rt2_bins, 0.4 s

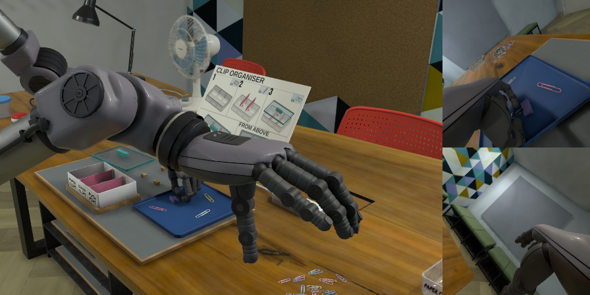R 691 -244 335, 47 -31 -83, 79 -27 55, 96, tips 15 -12 123, 26 105 124, 5 106 125, -16 106 122, -40 102 103. L 478 433 13, 0 0 -100, -67 74 0, 9, tips 15 -29 108, 22 -63 109, 5 -43 74, -11 -40 66, -27 -37 59. Base. Camera 636 -648 589, -5 93 -37, 100 5 0

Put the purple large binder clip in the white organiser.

0 128 128 128 128 128 128 0 128 128 128 128 128 128 128 128 128 128 128 128 128 128 128 128 128 128 128 128 128 253 128 126 128 127 133 128 128 128 128 128 128 128 128 128 128 128 128 128
